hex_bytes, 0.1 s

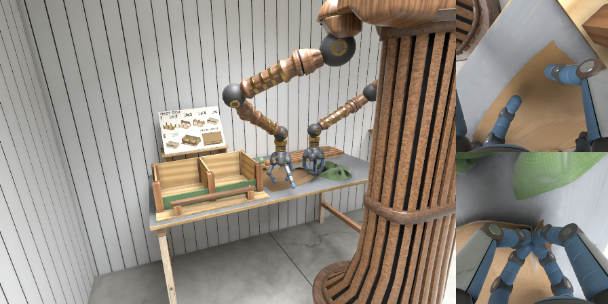R 504 645 1506, 0 100 0, -47 0 -88, 2, tips 0 -12 173, 11 0 172, 1 9 172, -9 -2 171. L 274 622 1389, 0 100 0, -96 0 -29, 60, tips 0 40 179, 146 0 158, 0 -39 179, -144 0 160. Base. Camera 683, -2 30 96, 100 7 0

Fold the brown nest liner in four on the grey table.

800800800800800800FFF80080080080080080080080080080080080080380D804800800800B1A800800800800800800800800800800800800800800800
